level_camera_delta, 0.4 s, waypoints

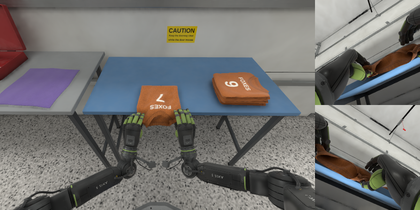R 85 504 401, -19 5 98, 0 -100 5, 41, tips 15 16 124, 21 73 125, 4 73 125, -12 74 122, -28 90 109. L -73 504 399, 19 6 98, -2 100 -6, 1, tips 16 -35 125, 21 -52 126, 6 -51 126, -12 -47 122, -28 -48 109. Base. Head 0 47. Camera 1271, 0 73 68, 100 0 0

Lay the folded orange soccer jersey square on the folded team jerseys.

R500499499500499500487t500506500i500492500m500492500r500492500l500500500 L500500500500502500499t504460478i498524488m499513492r500500500l500500500 B500500500 E499500
